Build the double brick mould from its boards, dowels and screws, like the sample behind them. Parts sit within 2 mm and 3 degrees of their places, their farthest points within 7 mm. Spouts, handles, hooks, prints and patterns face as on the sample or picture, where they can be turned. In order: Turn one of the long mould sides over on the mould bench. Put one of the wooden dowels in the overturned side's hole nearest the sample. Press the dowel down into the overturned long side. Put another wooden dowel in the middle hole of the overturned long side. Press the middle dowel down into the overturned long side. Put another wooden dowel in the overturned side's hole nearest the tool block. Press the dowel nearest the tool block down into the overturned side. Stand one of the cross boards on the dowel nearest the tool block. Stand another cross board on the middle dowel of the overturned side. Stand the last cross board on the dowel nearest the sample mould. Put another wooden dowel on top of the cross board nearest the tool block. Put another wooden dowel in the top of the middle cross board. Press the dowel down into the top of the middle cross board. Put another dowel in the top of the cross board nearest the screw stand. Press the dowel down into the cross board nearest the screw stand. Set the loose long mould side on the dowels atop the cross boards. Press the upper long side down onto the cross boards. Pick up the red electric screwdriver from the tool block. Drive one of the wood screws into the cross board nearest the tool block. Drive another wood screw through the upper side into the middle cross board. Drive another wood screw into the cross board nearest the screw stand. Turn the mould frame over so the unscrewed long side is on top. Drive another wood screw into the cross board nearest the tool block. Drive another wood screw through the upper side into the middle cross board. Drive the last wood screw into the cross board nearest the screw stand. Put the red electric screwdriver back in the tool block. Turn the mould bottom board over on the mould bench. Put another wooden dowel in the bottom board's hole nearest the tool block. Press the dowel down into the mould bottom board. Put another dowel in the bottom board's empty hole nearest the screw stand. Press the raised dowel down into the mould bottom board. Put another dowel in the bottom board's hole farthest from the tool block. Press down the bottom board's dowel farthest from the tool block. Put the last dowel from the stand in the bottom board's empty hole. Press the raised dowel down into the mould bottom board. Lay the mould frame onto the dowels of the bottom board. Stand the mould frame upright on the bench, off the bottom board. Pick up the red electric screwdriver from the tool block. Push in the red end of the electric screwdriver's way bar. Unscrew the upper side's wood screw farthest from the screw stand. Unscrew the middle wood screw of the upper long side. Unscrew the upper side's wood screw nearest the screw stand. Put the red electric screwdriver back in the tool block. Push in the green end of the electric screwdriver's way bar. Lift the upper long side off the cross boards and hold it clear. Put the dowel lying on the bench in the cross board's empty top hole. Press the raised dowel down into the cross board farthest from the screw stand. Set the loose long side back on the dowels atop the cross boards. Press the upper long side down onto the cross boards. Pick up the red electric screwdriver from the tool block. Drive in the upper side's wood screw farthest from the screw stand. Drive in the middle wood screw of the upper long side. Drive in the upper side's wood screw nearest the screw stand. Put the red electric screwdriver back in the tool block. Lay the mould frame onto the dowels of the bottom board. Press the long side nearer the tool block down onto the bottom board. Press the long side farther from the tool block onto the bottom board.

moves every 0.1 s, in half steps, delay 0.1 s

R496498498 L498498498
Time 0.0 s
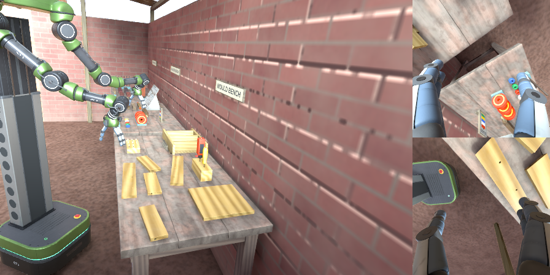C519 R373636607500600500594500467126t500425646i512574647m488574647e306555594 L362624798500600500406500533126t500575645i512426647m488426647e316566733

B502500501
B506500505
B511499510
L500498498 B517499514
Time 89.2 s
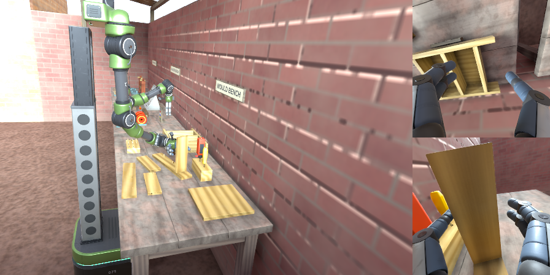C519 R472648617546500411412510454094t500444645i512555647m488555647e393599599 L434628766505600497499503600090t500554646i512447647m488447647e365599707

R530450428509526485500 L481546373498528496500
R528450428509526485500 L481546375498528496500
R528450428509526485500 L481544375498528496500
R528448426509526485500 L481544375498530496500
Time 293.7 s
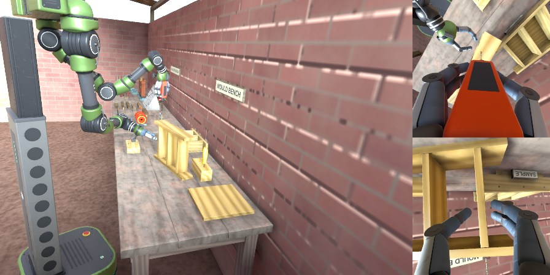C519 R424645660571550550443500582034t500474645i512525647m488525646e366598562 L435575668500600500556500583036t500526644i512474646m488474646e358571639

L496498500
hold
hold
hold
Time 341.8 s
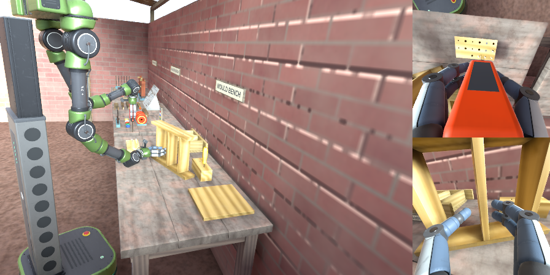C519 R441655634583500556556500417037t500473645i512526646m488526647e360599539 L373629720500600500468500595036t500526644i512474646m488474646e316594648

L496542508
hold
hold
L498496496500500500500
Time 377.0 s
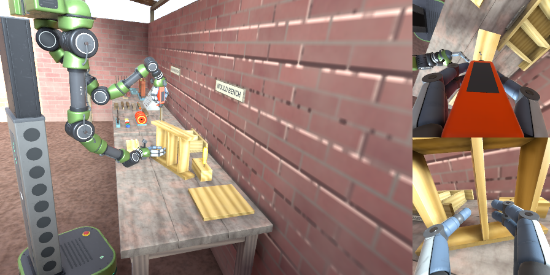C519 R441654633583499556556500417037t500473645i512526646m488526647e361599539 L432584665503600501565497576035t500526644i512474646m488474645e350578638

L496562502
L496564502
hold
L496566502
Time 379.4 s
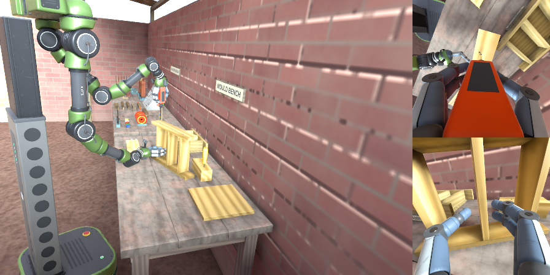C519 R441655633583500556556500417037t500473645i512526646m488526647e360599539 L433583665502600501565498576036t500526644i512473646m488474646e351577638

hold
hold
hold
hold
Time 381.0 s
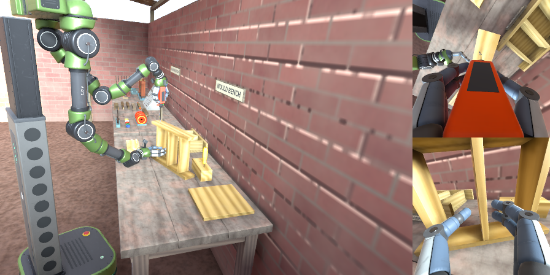C519 R441655633583500556556500417037t500473645i512526646m488526647e360599539 L433583665502600501565498576036t500526644i512473646m488474646e351577638

hold
hold
hold
hold
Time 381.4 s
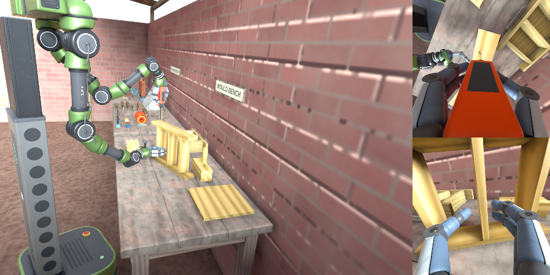C519 R441655633583500556556500417037t500473645i512526646m488526647e360599539 L433583665502600501565498576036t500526644i512473646m488474646e351577638

hold
hold
hold
hold
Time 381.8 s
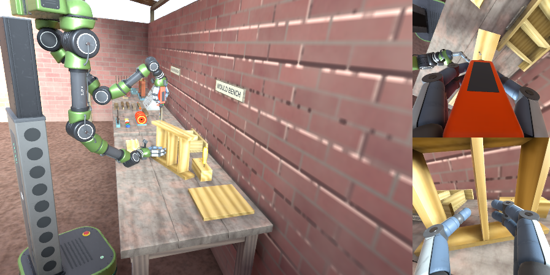C519 R441655633583500556556500417037t500473645i512526646m488526647e360599539 L433583665502600501565498576036t500526644i512473646m488474646e351577638

hold
hold
hold
hold
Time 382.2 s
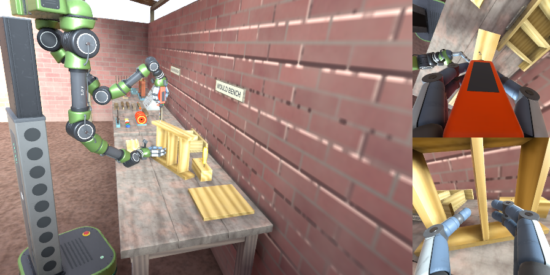C519 R441655633583500556556500417037t500473645i512526646m488526647e360599539 L433583665502600501565498576036t500526644i512473646m488474646e351577638

hold
L496500500500500500500
L494494498
L494488498500500502500
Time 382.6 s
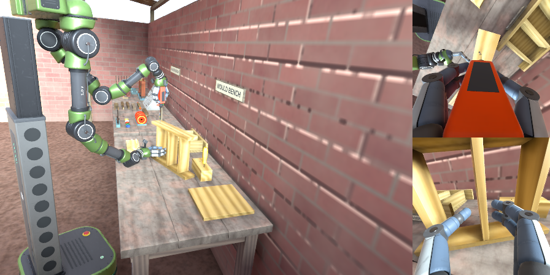C519 R441655633583500556556500417037t500473645i512526646m488526647e360599539 L433583665502600501565498576036t500526644i512473646m488474646e351577638

L494484498
L494480498500500500500
L494482498
hold
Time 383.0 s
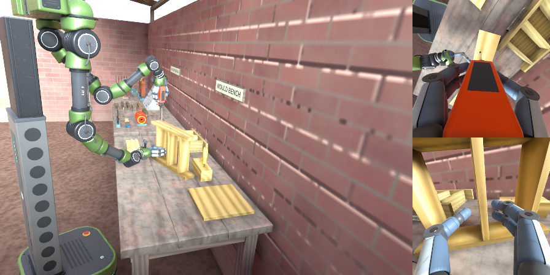C519 R442655634583500556556500417037t500473645i512526646m488526647e360599539 L433581665501600500565499576036t500526644i512473646m488474646e352576638

hold
hold
hold
L496500500
L496502498
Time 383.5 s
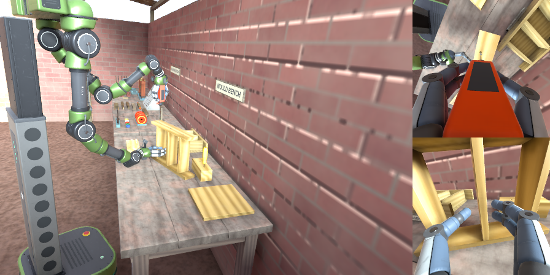C519 R442655634583500556556500417037t500473645i512526646m488526647e360599539 L433581665501600500565499576036t500526644i512473646m488474646e352576638

L496506498
L498506498
L498508500
L498508500
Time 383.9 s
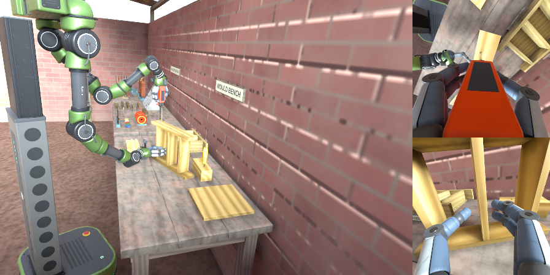C519 R442655633583500556556500417037t500473645i512526646m488526647e360599539 L433582665501600500565499576036t500526644i512473646m488474646e352577638

L496508500
L496510500
hold
hold
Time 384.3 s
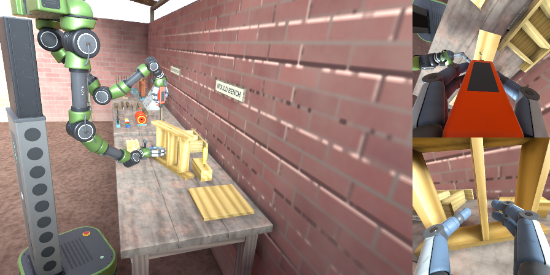C519 R441655633583500556556500417037t500473645i512526646m488526647e360599539 L433583665501600500565499576036t500526644i512473646m488474646e351577638

L496506500500500502500
hold
hold
hold
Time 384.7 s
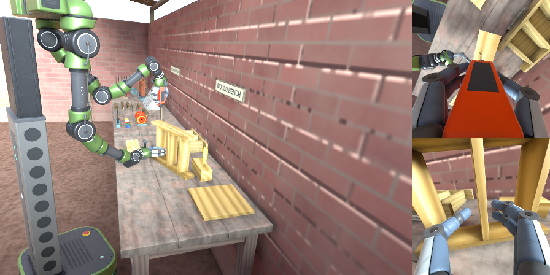C519 R441655633583500556556500417037t500473645i512526646m488526647e360599539 L433583665501600501565499576036t500526644i512473646m488474646e351577638

hold
hold
L496502498
L496496498
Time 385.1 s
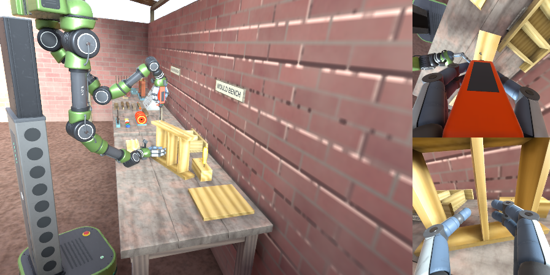C519 R441655633583500556556500417037t500473645i512526646m488526647e360599539 L433583665501600501565499576036t500526644i512473646m488474646e351577638

L496492498
L496488498
L496484498
L496484498
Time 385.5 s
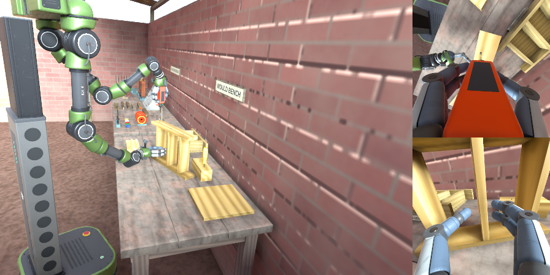C519 R442655634583500556556500417037t500473645i512526646m488526647e360599539 L432583665500600500565500576036t500526644i512473646m488474646e352577638

hold
hold
hold
hold
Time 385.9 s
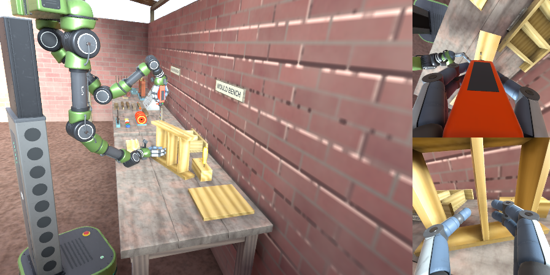C519 R441655633583500556556500417037t500473645i512526646m488526647e360599539 L432581665500600500565500576036t500526644i512473646m488474646e352576638

L498500500
L496502500
L496506500
L496506498
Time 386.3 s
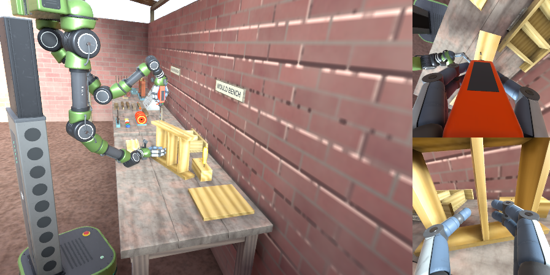C519 R442655633583500556556500417037t500473645i512526646m488526647e360599539 L432582665500600500565500576036t500526644i512473646m488474646e352577638

L496506498
L498504498
hold
hold
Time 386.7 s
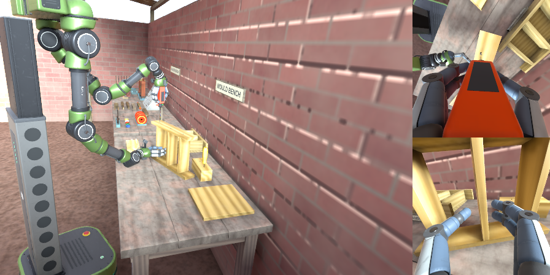C519 R441655633583500556556500417037t500473645i512526646m488526647e360599539 L432583665500600500565500576036t500526644i512473646m488474646e351577638

L496504500
L494508500
L494510500
L494512500
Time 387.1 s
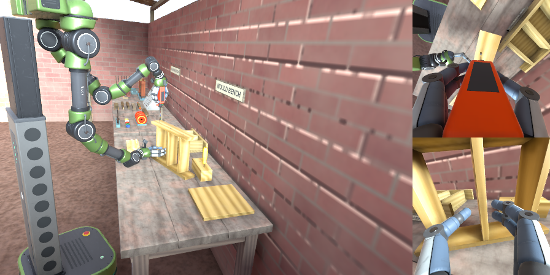C519 R441655633583500556556500417037t500473645i512526646m488526647e360599539 L432583665500600501565499576036t500526644i512473646m488474646e351577638

L496514500
hold
L496514500
hold
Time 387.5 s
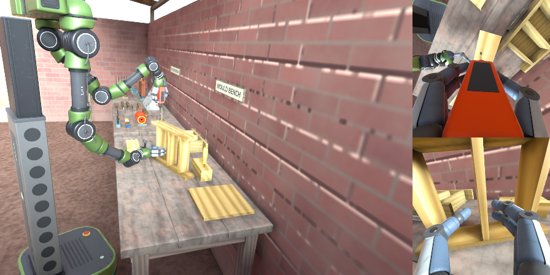C519 R441655633583500556556500417037t500473645i512526646m488526647e360599539 L432583665501600501565499576036t500526644i512473646m488474646e351577638

hold
hold
hold
hold
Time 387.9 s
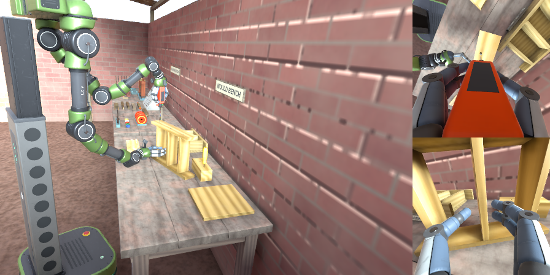C519 R441655633583500556556500417037t500473645i512526646m488526647e360599539 L432583665501600501565499576036t500526644i512473646m488474646e351577638

hold
hold
hold
hold
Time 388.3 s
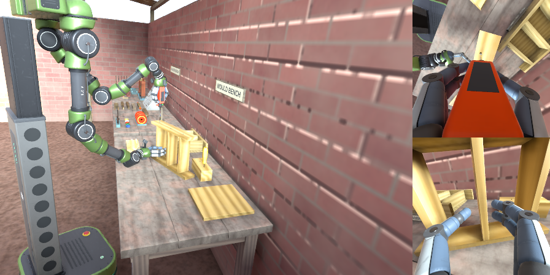C519 R441655633583500556556500417037t500473645i512526646m488526647e360599539 L432583665501600501565499576036t500526644i512473646m488474646e351577638

hold
hold
hold
hold
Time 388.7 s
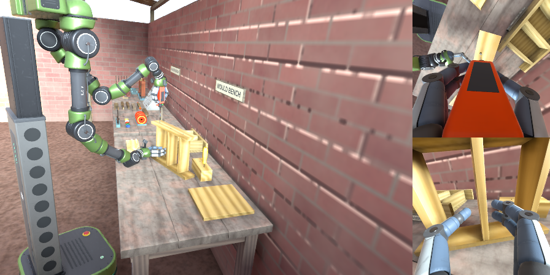C519 R441655633583500556556500417037t500473645i512526646m488526647e360599539 L432583665501600501565499576036t500526644i512473646m488474646e351577638

hold
hold
hold
hold
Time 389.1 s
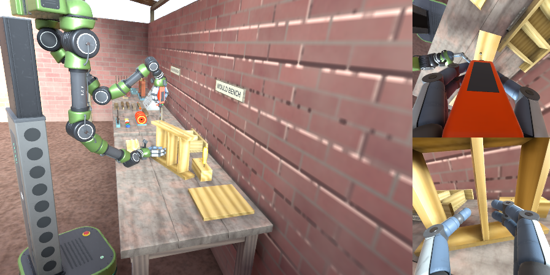C519 R441655633583500556556500417037t500473645i512526646m488526647e360599539 L432583665501600501565499576036t500526644i512473646m488474646e351577638

hold
hold
hold
hold
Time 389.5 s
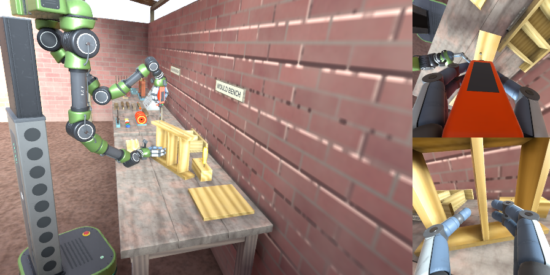C519 R441655633583500556556500417037t500473645i512526646m488526647e360599539 L432583665501600501565499576036t500526644i512473646m488474646e351577638

hold
hold
hold
hold
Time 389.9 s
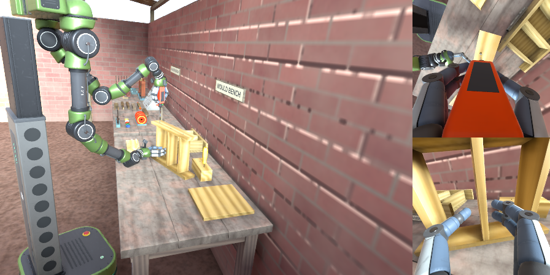C519 R441655633583500556556500417037t500473645i512526646m488526647e360599539 L432583665501600501565499576036t500526644i512473646m488474646e351577638

hold
hold
hold
hold
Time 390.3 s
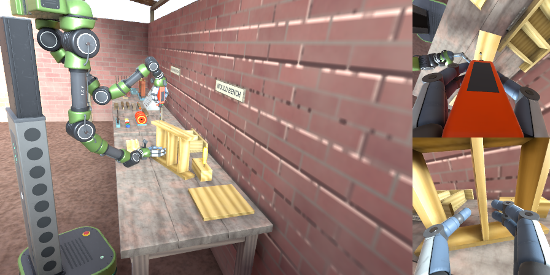C519 R441655633583500556556500417037t500473645i512526646m488526647e360599539 L432583665501600501565499576036t500526644i512473646m488474646e351577638

hold
hold
hold
hold
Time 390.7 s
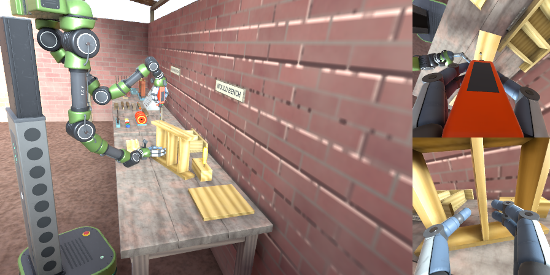C519 R441655633583500556556500417037t500473645i512526646m488526647e360599539 L432583665501600501565499576036t500526644i512473646m488474646e351577638

R471486522500496500500 L496510500
R446472543500494500500 L496506500
R432454562500490500500 L498502500
R434444570500488500500 L498496500
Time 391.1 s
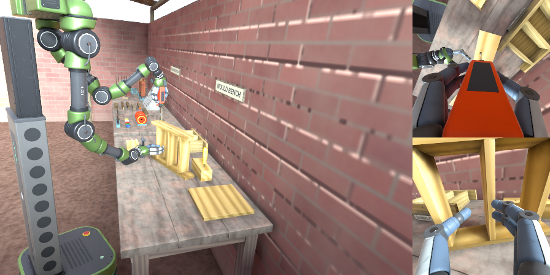C519 R435651639581500558558500419037t500473645i512526646m488526647e360599536 L432583665501600501565499576036t500526644i512473646m488474646e351577638

R438440570500486500500 L498492500
R444442569500486500500 L498490498
R454454567500488498500 L496486498
R465468560 L496486498
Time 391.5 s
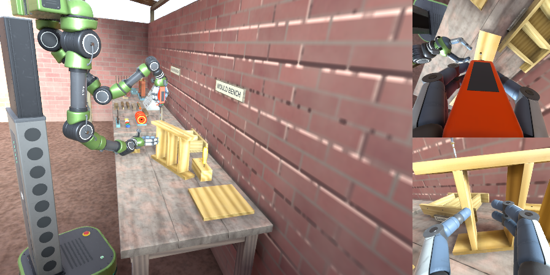C519 R426642650577500563563500423037t500473645i512526646m488526647e360599534 L433583665500600500565500576036t500526644i512473646m488474646e352577638

R478484541500496500500
L498492500
R494500506
hold
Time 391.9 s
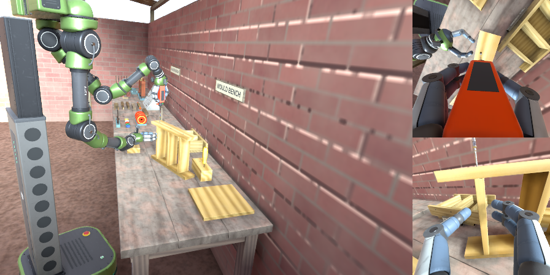C519 R423639657576500565565500424037t500473645i512526646m488526647e362599537 L432582665500600500565500576036t500526644i512473646m488474646e352576638

L496496498
hold
hold
hold
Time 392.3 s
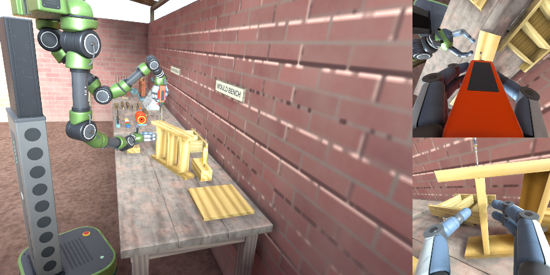C519 R423640657576500565565500424037t500473645i512526646m488526647e362599537 L432582665500600500565500576036t500526644i512473646m488474646e352576638

R498498502
hold
hold
hold
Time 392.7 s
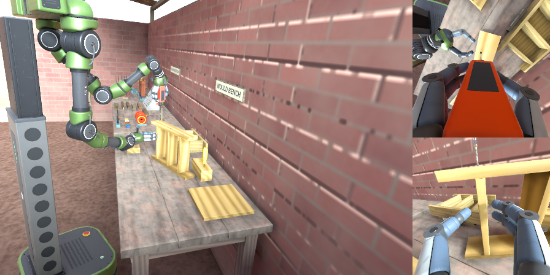C519 R423639658576500565565500424037t500473645i512526646m488526647e362599537 L432582665500600500565500576036t500526644i512473646m488474646e352576638

R509498510
R521494519 L498498498
R530492526500500498500 L498500498
R530494526 L498502498
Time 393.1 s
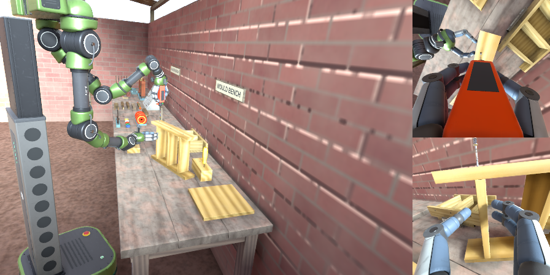C519 R426639660576500565565500424037t500473645i512526646m488526647e363599540 L432582665500600500565500576036t500526644i512473646m488474646e352576638

R519496519
hold
R500496502
hold
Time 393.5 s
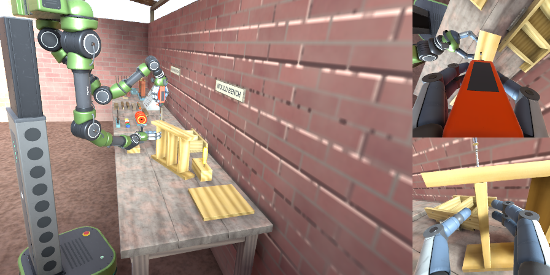C519 R429639663576499565565500424037t500473645i512526646m488526647e364600543 L432582665500600500565500576036t500526644i512473646m488474646e352577638

hold
hold
hold
L498498498
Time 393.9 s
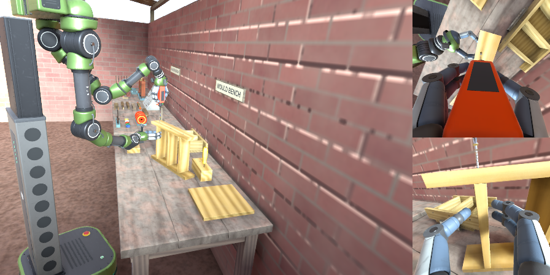C519 R429638663576500565565500424037t500473645i512526646m488526647e364600543 L432582665500600500565500576036t500526644i512473646m488474646e352577638

L498500498
hold
L498502498
L496502498
